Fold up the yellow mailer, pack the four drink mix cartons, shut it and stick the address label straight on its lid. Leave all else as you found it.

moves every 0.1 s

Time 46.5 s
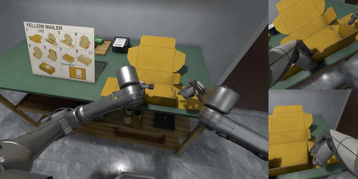C549 R560621349453583531558502582000t522547587i519550634m506547580r489543571e632606260 L511634349513596477481480404000t517461634i524448635m506447632r489447630e424620307

R545481494509499495500i500502501e531473464 L500501498t505461480
R546480515500493494500e532454489 L500498499499500498500t505461480
R548481536493488495500e530440510 L499495499498500495500t505462481i495521489
R552486545493484502500 L497492501496500492500t504466483i495520490m500505497r500502499
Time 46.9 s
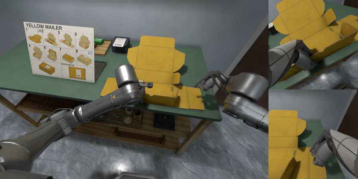C549 R580614358455586523547501588000t522547587i519551634m506547580r489543571e645588254 L511633348518595475479479404000t517460634i524447635m506446633r489447629e423621307

R553494541497483510500 L496489501495500489500t505464482i495521489r500501500
R548508533502486517500 L496488501495500489500t505462481i494522489m500506497
R542521527505489520500 L497488500496500489500t505462480i494522488r500500501e491501495
R537529525505492519500e494512508 L497490501496500490500t504464482i494522489m500505497
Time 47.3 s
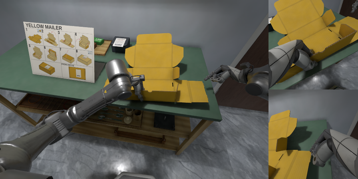C549 R599619371432572512526508596000t522547587i519551634m506547580r489543571e650575254 L510628349531590469476476406000t517460634i525447635m506447633r489448629e420622304

R530532523504496516500e487527514 L496491501496500491500t503471487i495518491m500503498r500498501
R518528517502499511500 L497494501496500492500t504467485i495520490m500504498r500498501
R507514508501500505500 L498497500t505463482i494522488m500505497
Lt505462480i494524487m499506497
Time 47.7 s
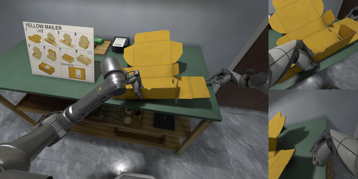C549 R605628377421561512522509597000t522547587i519551634m506547580r489543571e645584258 L510626349538586466474474407000t517460634i525446635m507446632r489448628e418622302

Lt505462480m499506497r500497502
Lt505462480
Lt505462480
Lt505462481
R498498499 L500500499t505462481
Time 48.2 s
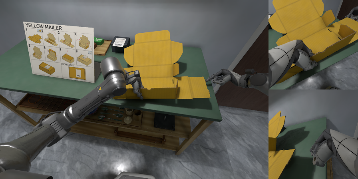C549 R605628377422561512522509597000t522547587i519551634m506547580r489543571e646584258 L510626349538586466474475407000t517460634i524446635m506447632r489448628e418622303

Lt505462481
Lt505462481r500497502
Lt505462481
Lt505462481r500496503
Lt504465483i495523488m500505497
Rt499501507i499508502m500499503r500500501 Lt504467485i495522489m500505498r500495503
